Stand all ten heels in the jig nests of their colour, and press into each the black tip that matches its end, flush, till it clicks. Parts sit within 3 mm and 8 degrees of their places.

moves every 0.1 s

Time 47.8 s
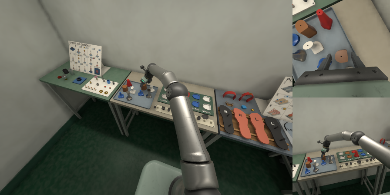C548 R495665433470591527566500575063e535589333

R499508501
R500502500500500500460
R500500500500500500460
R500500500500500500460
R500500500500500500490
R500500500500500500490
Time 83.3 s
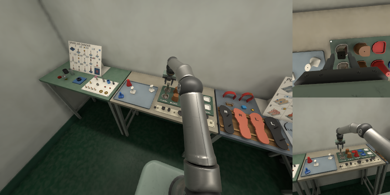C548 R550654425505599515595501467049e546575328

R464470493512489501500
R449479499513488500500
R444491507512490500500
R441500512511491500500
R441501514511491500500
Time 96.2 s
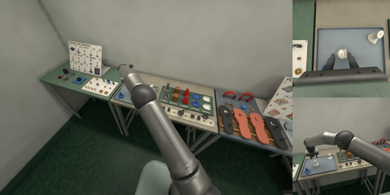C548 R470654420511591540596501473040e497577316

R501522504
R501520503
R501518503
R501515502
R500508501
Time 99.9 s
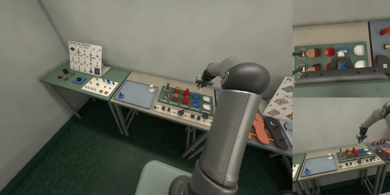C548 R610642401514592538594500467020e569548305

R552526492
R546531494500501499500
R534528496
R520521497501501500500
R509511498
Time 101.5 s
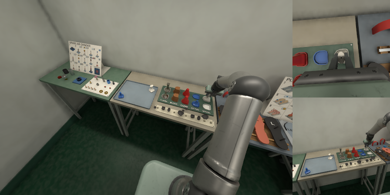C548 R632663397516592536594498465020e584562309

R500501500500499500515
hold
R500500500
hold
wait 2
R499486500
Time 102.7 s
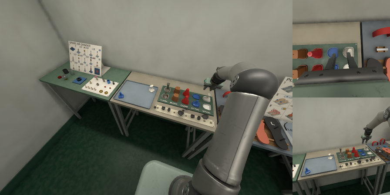C548 R619646398513593536596498471035e575551305

R441494503498496500500
R439500503499496501500
R440503502499496501500
R439504503499496500500
R439504503499496500500
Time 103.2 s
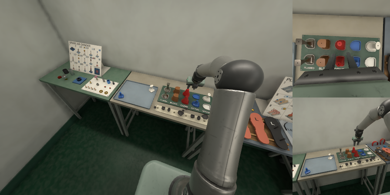C548 R586645400510593535598498478035e559545304

R439503503499496500500
R440503503499496501500
R440503503498496501500
R440503502498496500500
R439503503499496500500
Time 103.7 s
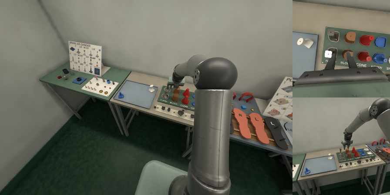C548 R552647402507594533599498486035e543544306

R439504503499497501500
R440504503499497501500
R439503503499496500500
R439502503499496500500
R439503503499496501500
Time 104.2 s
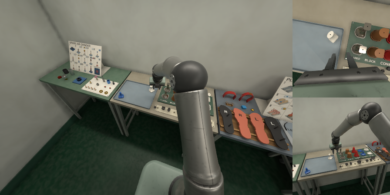C548 R519648404504595531600498492035e528548308

R440503503499496501500
R440503502499496500500
R439503502499496500500
R440503503499496501500
R440503504500496501500
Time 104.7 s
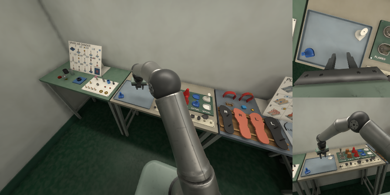C548 R485650406501596529600499500035e513557311

R439504503500497500500
R439504502499497500500
R442505503499496501500
R447506503499496501500
R458509502499497501500
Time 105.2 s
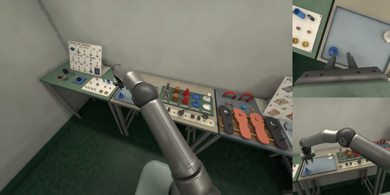C548 R453652408499596527600500507035e497575315

R472510501500498501500
R487505501
hold
R500500501
hold
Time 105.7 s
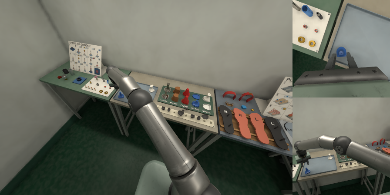C548 R445655408497596527600500508035e494583317

R500501500
R500509501
R499518502
R499522503500500499500
R500521502
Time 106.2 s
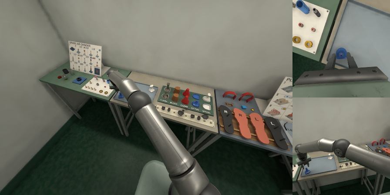C548 R445663409498596527600500508035e493587318

R500519502
R500515502
R500508501
R500502500500500500465
hold
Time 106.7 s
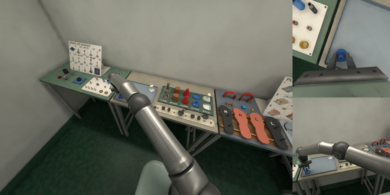C548 R445668410498596527600500508018e492591319

hold
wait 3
R500495500
R502489499
R513483496500497500500
R527481491499494500500
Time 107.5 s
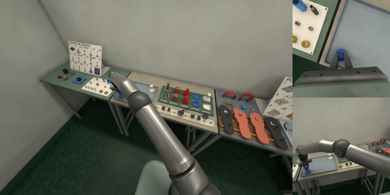C548 R447664409498596527599499510017e494585318

R542479489499491500500
R553480489499489500500
R559483491499489500500e538455491
R560486492499489499500
R560489493499489499500
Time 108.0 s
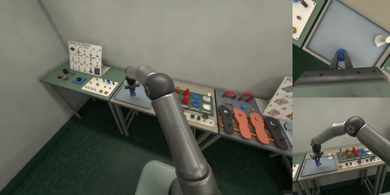C548 R475654403493596526596499529017e513559313

R561490494499489500500
R561490494499489500500
R560490494500489500500
R561490494500489500500
R561490495499489500500
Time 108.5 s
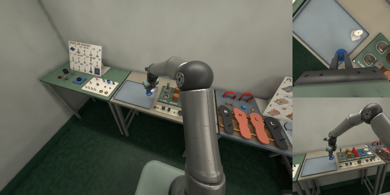C548 R509648399487596523587499549017e537548309

R561490495499489500500
R561490494499490500500
R561490494500490500500
R561490495500489499500
R561490494500489499500
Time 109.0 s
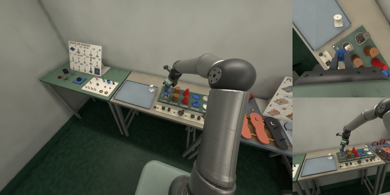C548 R543643396483597520575500566017e558544304

R561490494499489500500
R562492495499489500500
R562496497500489500500
R560502501500488500500
R560509505500487500500
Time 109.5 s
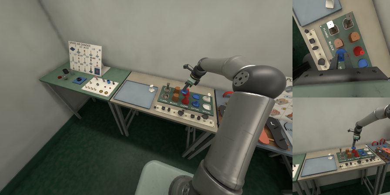C548 R577640394480597515559500581017e576549302

R557519510500488501500
R553526514501488501500
R547533518501488500500
R540535519501490500500
R530530516501493500500
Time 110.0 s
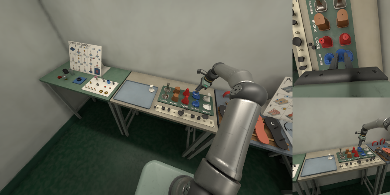C548 R605654401475596510539500592017e591573312

R520522512501495500500
R509511506501497500500
R502503502
R500499500
hold
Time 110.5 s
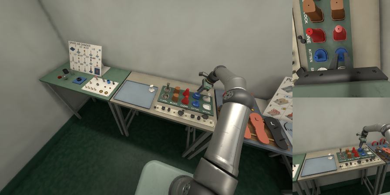C548 R611660404474596510535499594017e593583316

R500501500
R499506500500499500500
R499513500501498500500
R499515500
R500511499
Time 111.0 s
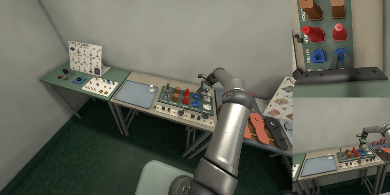C548 R610665404474596510533499594017e594585316

R500506500
R500503500
hold
R500500500
R500500500500500500515
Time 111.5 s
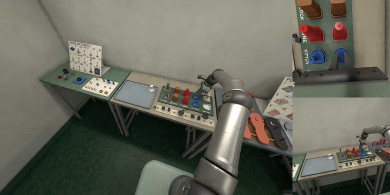C548 R610667404474596510533499594017e594586316

hold
hold
hold
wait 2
R498487501
R493474502500501500522
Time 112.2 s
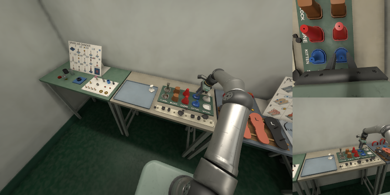C548 R610665404474596510533499594032e594585316

R474472506500504500500
R454479509500507500500
R443486512500509500500
R442491512499510500500
R441495513499510501500
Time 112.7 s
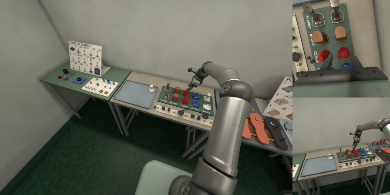C548 R586654409476596513546499589054e582571317

R440496513500509501500
R440495513500509500500
R441496513500510500500
R441496513500510500500
R441496512500509500500
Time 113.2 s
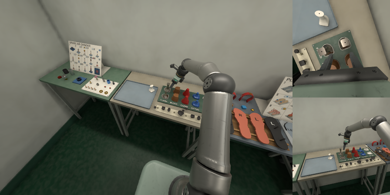C548 R553652417478596517561500579054e565567321

R441496513500509500500
R442497513500510500500
R443499512500509500500
R446500511500508500500
R459503509500507500500
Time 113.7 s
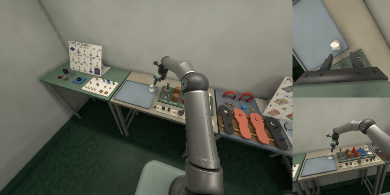C548 R522650424482596521574500567054e545570326

R472506506500505500500
R487504503
hold
hold
hold
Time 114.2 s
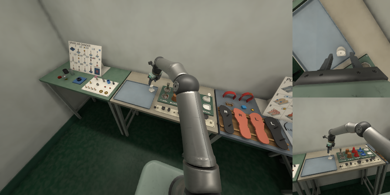C548 R514652426483596521577500564054e540573327

hold
R499510500
R498519501
R497523502
R498520502500500501500
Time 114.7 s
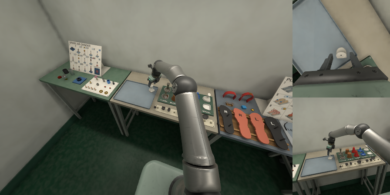C548 R513660426483596521577500564054e540576329

R498518501
R499515501
R499509501
R500503500500500500460
R500499500500500500460
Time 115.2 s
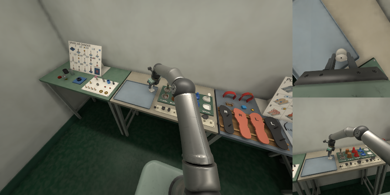C548 R513665427482596521577500564035e540580330

R500499500500500500465
hold
hold
hold
R500495500
R502488499
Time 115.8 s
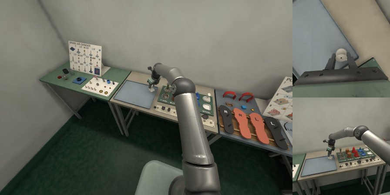C548 R513664427482596521577500564034e540579330

R509479496500499500500
R518472492500497500500
R530466487500495500500
R538463482499493499500
R545466479499492500500
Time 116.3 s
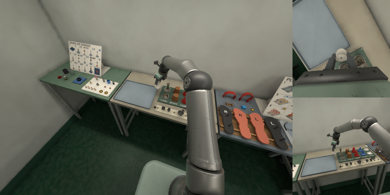C548 R527646420481596519571500570034e548566323

R549473478499493500500
R552481477499493500500
R553488476500493500500
R555495475500493500500
R556499475500493500500
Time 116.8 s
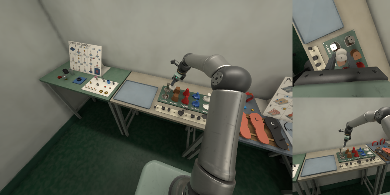C548 R557639406478596517561500579034e565554312

R555501475500493500500
R556501475499494500500
R556501475499494500500
R555501476500494500500
R555503475500494500500
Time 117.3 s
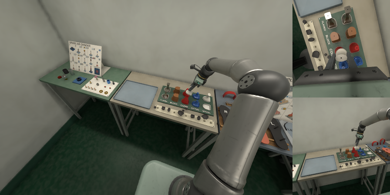C548 R588640392476596514551500586034e581552302

R555506475500493500500
R554513476500493500500
R552519477500493500500
R548525479500493500500
R542530481500494500500
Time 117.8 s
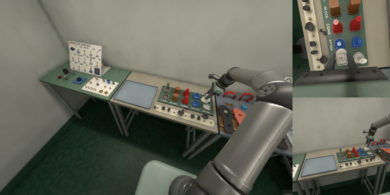C548 R616650379474596510539501592034e596557296

R530528486500495500500
R519522492500497499500
R508512496
R502504499500500500500
hold
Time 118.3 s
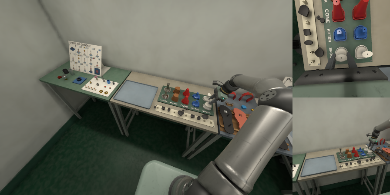C548 R623658375474596509535500594034e602563296

hold
R499506500
R499513499
R500515500
R500512500
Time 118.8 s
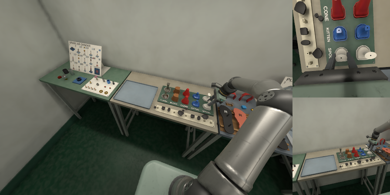C548 R622663375474596509535501594034e603565297

R500506500
hold
hold
R500500500500500500515
hold
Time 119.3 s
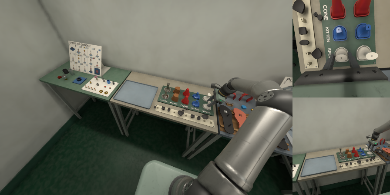C548 R622664375474596509535500594049e603566297

hold
hold
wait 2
R500488500
R498475500499500498486
R489466499498500495500
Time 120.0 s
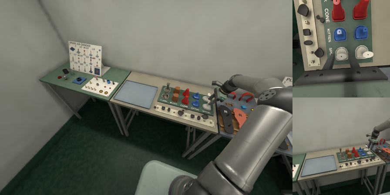C548 R622656375476597509535501594035e601563296

R476467497497500492500
R462483496497499491500
R452502495497500492500
R450515495497500492500
R451519495497500493500
